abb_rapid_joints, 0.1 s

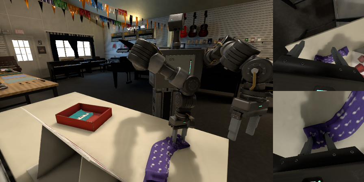R joints 103 14 -124 108 -61 2 -8, 476 -150 828, 1 -7 -100, 16 -99 7, 41. L joints 107 -22 -142 32 -57 57 -9, 667 -32 982, 5 -9 -99, 24 -97 10, 90. Torso joints 686. Base. Camera 976 -432 1254, -94 14 -30, 15 99 -2
T_ROB_R: MoveAbsJ [102.9,14.0,-124.0,108.4,-60.9,2.2,-7.7], vmax, fine, tool0;
T_ROB_R: g_MoveTo 41.4;
T_ROB_L: MoveAbsJ [107.5,-21.8,-141.7,32.4,-57.0,57.2,-8.5], vmax, fine, tool0;
T_ROB_L: g_MoveTo 90.4;
Set_torso [686.3];
Set_base [0.0,0.0,0.0];

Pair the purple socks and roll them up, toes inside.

T_ROB_R: MoveAbsJ [103.4,13.7,-124.7,108.6,-60.1,2.6,-7.4], vmax, fine, tool0;
T_ROB_R: g_MoveTo 38.4;
T_ROB_L: MoveAbsJ [107.6,-21.8,-141.7,32.4,-57.0,57.3,-8.6], vmax, fine, tool0;
Set_torso [685.3];
